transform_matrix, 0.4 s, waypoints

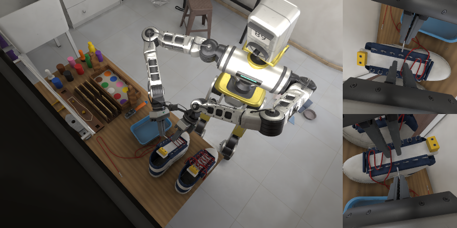R 446 -250 894, 60 49 -63, 78 -18 61, 3. L 444 -180 915, 57 -20 -79, -78 18 -60, 15. Base. Camera 823 -51 1859, -45 -19 -87, -48 88 5
right matrix: -0.186 0.775 0.604 0.446 0.851 -0.180 0.494 -0.250 0.492 0.605 -0.626 0.894; gripper: 0.003
left matrix: -0.267 -0.776 0.572 0.444 -0.962 0.181 -0.204 -0.180 0.054 -0.605 -0.795 0.915; gripper: 0.015
base: 0.000 0.000 0.000

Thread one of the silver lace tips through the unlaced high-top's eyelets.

right matrix: -0.181 0.773 0.608 0.450 0.855 -0.182 0.486 -0.228 0.486 0.607 -0.628 0.896; gripper: 0.000
left matrix: -0.274 -0.774 0.572 0.454 -0.960 0.183 -0.212 -0.184 0.060 -0.607 -0.793 0.902
